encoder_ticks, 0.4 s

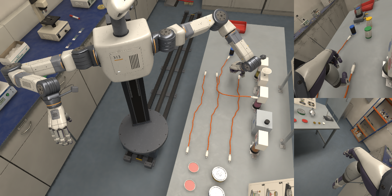R joints 108 88 -89 136 -104 78 -131, 421 -327 1116, 0 0 -100, 100 0 0, 96, tips 15 -12 123, 21 106 124, 4 106 125, -13 107 122, -28 104 102. L joints 90 110 -123 84 -101 93 -5, 92 707 855, -4 15 -99, 97 25 0, 21, tips 17 -22 106, 17 -72 108, 6 -44 74, -10 -40 66, -21 -39 59. Torso joints 728. Base. Camera 973 8 1928, -62 5 -78, 20 98 -10
3274,3054,1033,3594,868,2932,557,96,15,-12,123,21,106,124,4,106,125,-13,107,122,-28,104,102,3074,3297,650,3007,902,3103,1988,21,17,-22,106,17,-72,108,6,-44,74,-10,-40,66,-21,-39,59,728,0,0,2048

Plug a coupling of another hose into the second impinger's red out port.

3275,3054,1034,3594,869,2934,556,96,15,-12,123,21,106,124,4,106,125,-13,107,122,-28,104,102,3078,3288,617,2994,911,3074,1989,22,16,-21,106,16,-73,108,6,-44,74,-10,-40,66,-21,-39,59,727,0,0,2048
